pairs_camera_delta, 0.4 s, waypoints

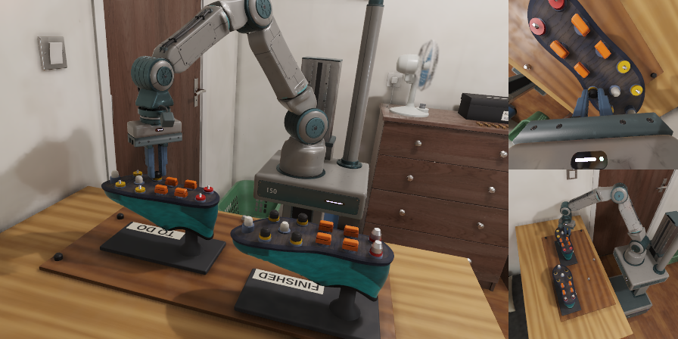R -230 4 856, -6 93 36, -80 17 -57, 17. Base. Camera 1334, 6 -93 -36

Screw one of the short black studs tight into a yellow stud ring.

position x=+0 y=+0 z=+1 rotation rx=-2.8 ry=+51.5 rz=+19.8 grip=-16 | base forward=+0 left=+0 turn_left=+0.0
